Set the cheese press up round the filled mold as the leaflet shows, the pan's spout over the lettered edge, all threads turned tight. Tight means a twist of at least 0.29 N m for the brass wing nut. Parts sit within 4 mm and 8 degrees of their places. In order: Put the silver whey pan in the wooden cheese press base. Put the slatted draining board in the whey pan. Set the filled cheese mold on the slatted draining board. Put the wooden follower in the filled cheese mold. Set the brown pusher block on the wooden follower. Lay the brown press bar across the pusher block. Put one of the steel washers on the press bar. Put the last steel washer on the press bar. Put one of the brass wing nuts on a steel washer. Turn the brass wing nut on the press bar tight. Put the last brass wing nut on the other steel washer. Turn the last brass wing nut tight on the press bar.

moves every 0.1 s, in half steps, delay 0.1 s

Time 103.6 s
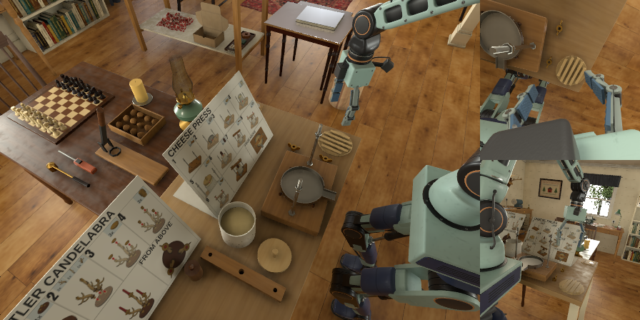C554 R581659415500600498500502600108e617538354

R528564527502536499500
R525570525503536501503
R520576521503536501500
R517582516502536499500
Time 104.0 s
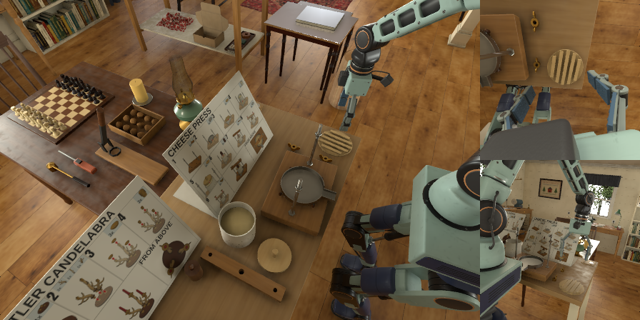C554 R587672420500600499524501597114e612543363

R513588511502536499500
R508586509503534501500
R506576506503530501500
R504560502501522502500
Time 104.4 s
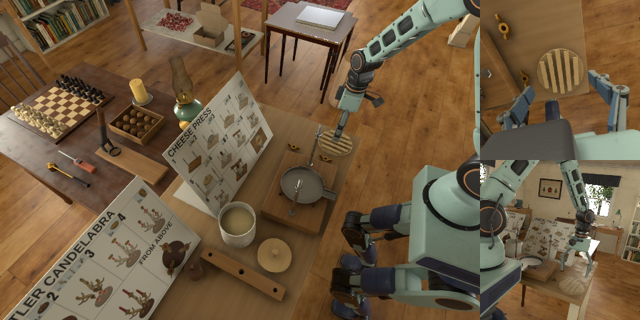C554 R589691422500600499549500587114e604551374

R502534499500512500500
R500510500
hold
hold
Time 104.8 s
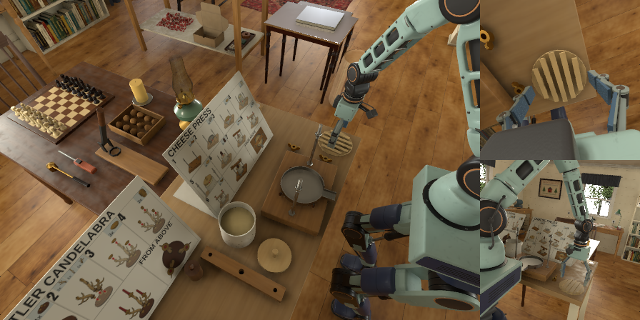C554 R589697422500600500556500583114e603553377

R497514499
R493528497
R496534498
R500528500
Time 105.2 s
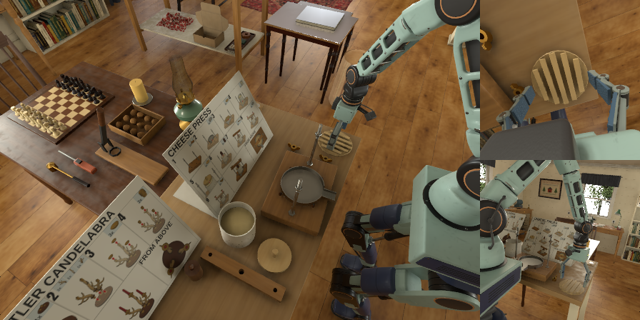C554 R589701422500600499556500583114e601556380

R500518500
hold
hold
R500498500501500502477
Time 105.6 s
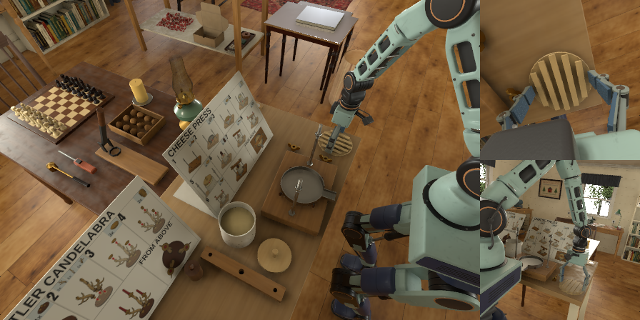C554 R589704422500600500556500583114e601557381

hold
R500500500500500500500
hold
hold
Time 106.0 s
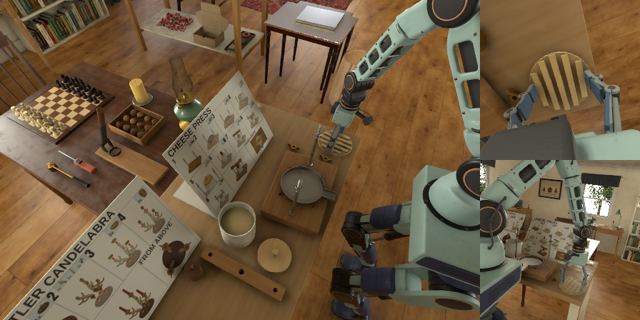C554 R589704422500600500556500583100e601557381

hold
R500478500
R503452493500502500500
R513438468500510500500
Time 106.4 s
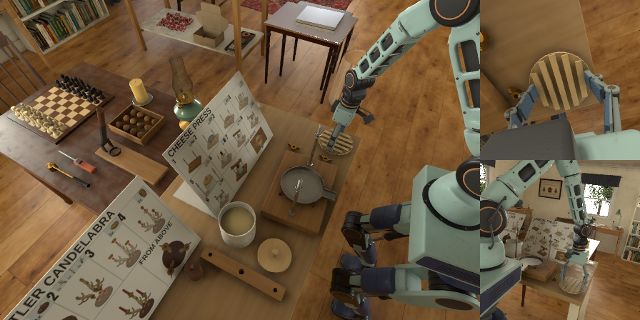C554 R589699421499600500557500582099e603554378

R523434442499518498500
R524434424499526498500
R518440414499530498500
R508446413497534499500
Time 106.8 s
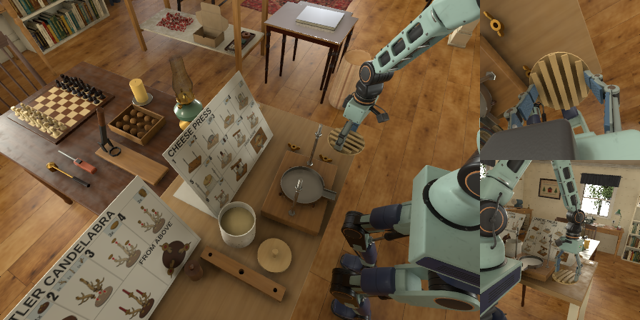C554 R593685406500600501571500571099e609542359

R498450417497538499500
R488458423497540499500
R481464427498538501500
R474470431498538501500
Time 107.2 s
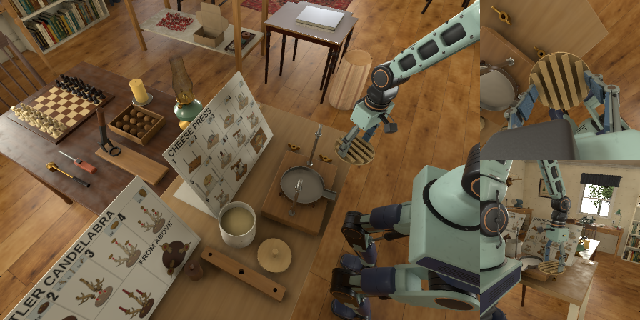C554 R591675389500600501588500547099e619536343

R470474436497538499500
R465476439497538499500
R462480441498538501500
R458484443498538501500
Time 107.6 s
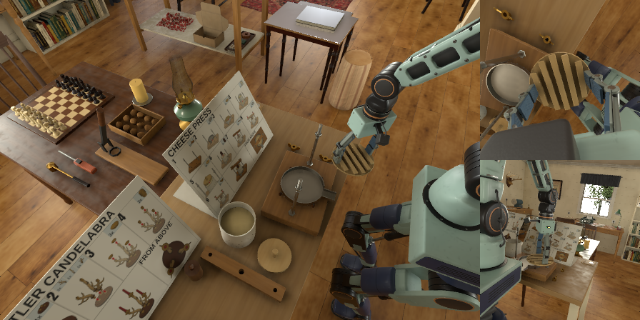C554 R584670376501600501598499520099e626534336

R453490449498538501500
R446498458497538502500
R440506464497538502500
R431518475498538501500
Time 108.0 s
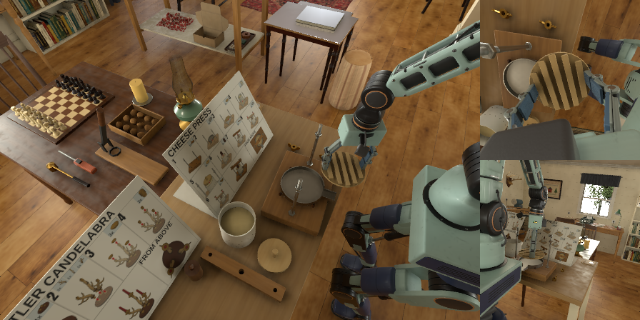C554 R572670366501600500600499491099e622534336

R422528487499538503500
R417540502499534503500
R418548512499530503500
R433544517499522503500
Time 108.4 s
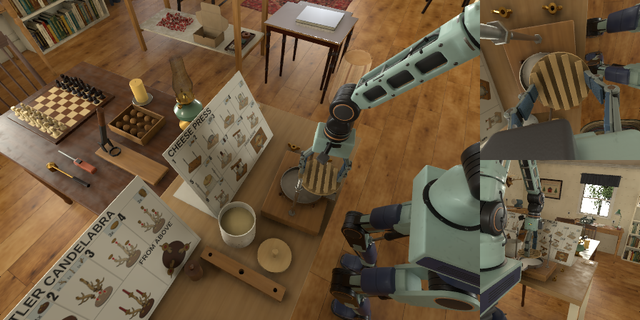C554 R554678366501600500594499465099e602540339

R451534516501514502500
R474516511501508502500
hold
R501500502
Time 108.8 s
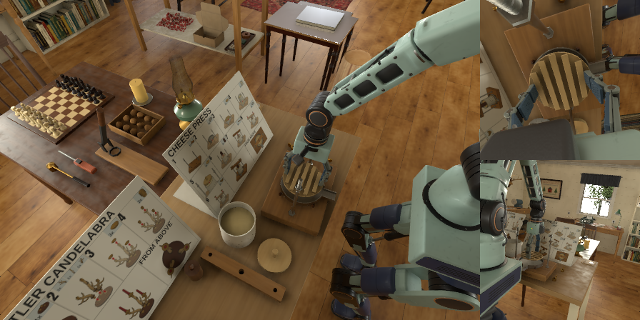C554 R548683368500600500591500459099e594543341

hold
R502502499
R502514499
R502526499
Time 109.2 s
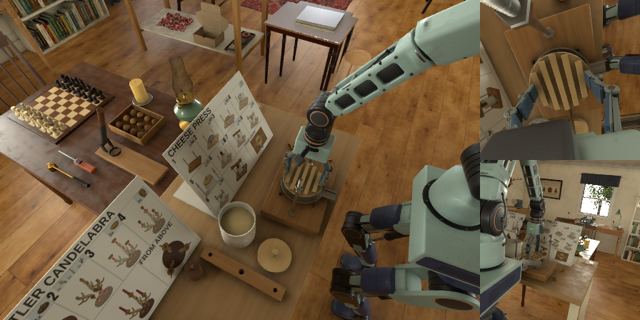C554 R548685368500600500591500459099e593544341

R501528497
R501524497
R500518500
R501516502
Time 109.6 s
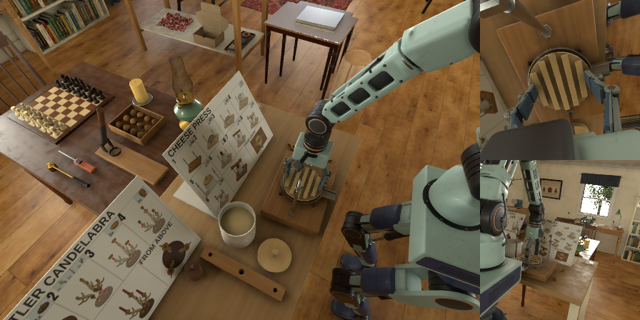C554 R548690368500600500591500459099e589546343

R501520502
R502522499
R499514498
R499504498
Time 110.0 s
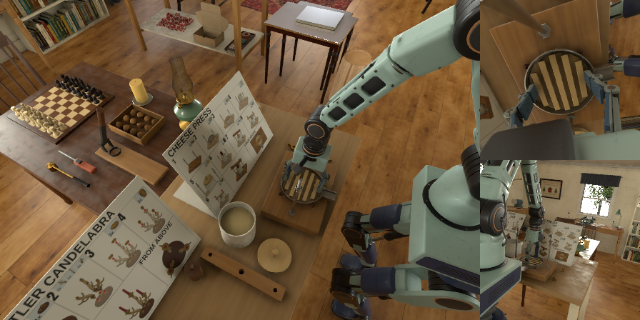C554 R548693368501600500591499459100e586548344

hold
R500502500
R500502500499500503510
R500502500499500503506
hold
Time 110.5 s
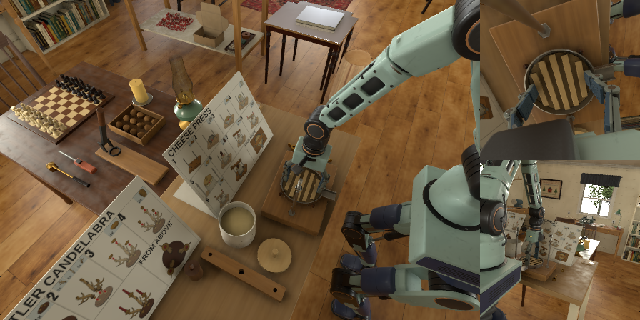C554 R548694368500600500591500459106e587548344

hold
hold
R500500500
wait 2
R500476500
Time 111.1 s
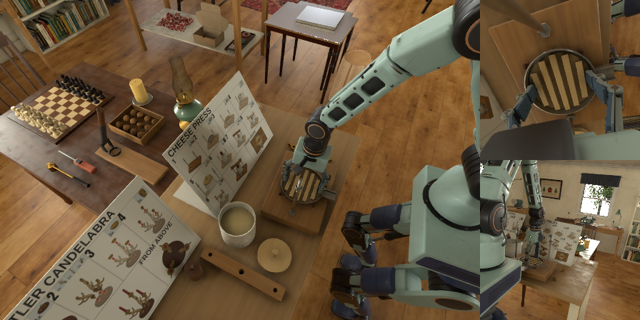C554 R548694368500600500591500459106e587548344

R498450497
R495430491
R489418486502498499505
R480412475
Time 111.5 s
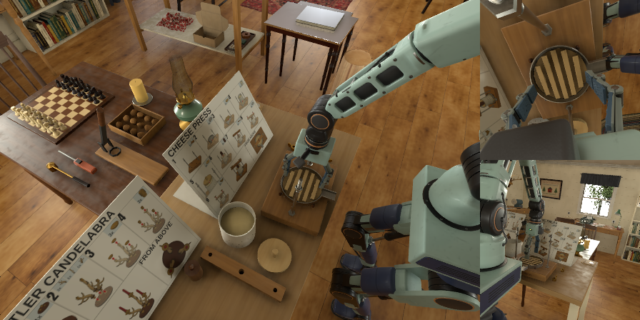C554 R546677365499600501591501460110e597542339

R473414463499500498510
R465422451
R456434440499500498509
R450448430
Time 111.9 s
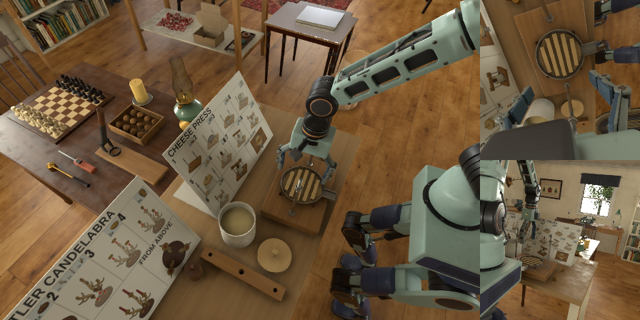C554 R538661354500600500591500459125e605538334

R445464426500498500509
R434480426
R426496433498500501505
R422516445
